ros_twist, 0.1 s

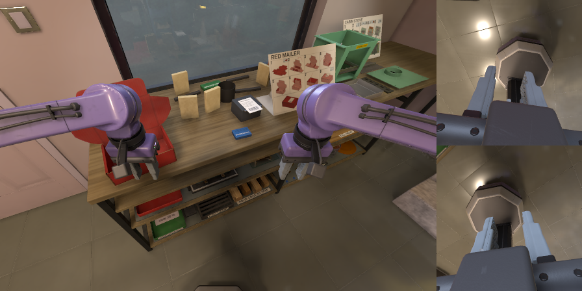R 407 -192 992, 0 0 -100, -1 -100 0, 36. L 407 187 992, 0 0 -100, 0 -100 0, 36. Base. Head 0 47. Camera 130 -1 1394, 68 0 -73, 0 -100 0

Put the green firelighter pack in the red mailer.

right_twist: {linear: {x: 0.000, y: 0.000, z: 0.000}, angular: {x: 0.00, y: 0.00, z: 0.00}}
right_gripper: {position: 0.036}
left_twist: {linear: {x: 0.000, y: 0.000, z: 0.000}, angular: {x: 0.00, y: 0.00, z: 0.00}}
left_gripper: {position: 0.036}
cmd_vel: {linear: {x: -0.030, y: 0.000}, angular: {z: -0.18}}
head: {pan: 0.00, tilt: 0.00}
